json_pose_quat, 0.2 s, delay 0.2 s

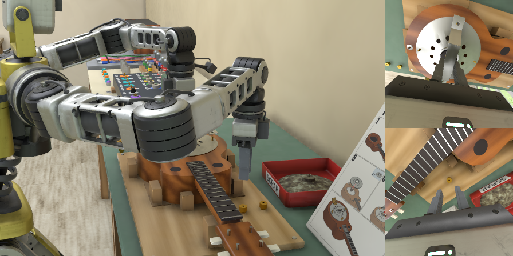R 397 -369 97, 0 0 -100, 68 74 0, 30. L 392 -97 132, 0 0 -100, -27 -96 0, 23. Base. Camera -146 -1092 485, 47 82 -31, 87 -50 0
{"right": {"position": [0.397, -0.369, 0.097], "rotation": [0.002, -0.362, -0.932, 0.001], "gripper": 0.030}, "left": {"position": [0.392, -0.097, 0.132], "rotation": [0.000, 0.990, -0.138, 0.002], "gripper": 0.023}, "base": [0.000, 0.000, 0.000]}

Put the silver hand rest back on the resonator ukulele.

{"left": {"position": [0.393, -0.096, 0.131], "rotation": [0.002, 0.990, -0.138, 0.002], "gripper": 0.013}}
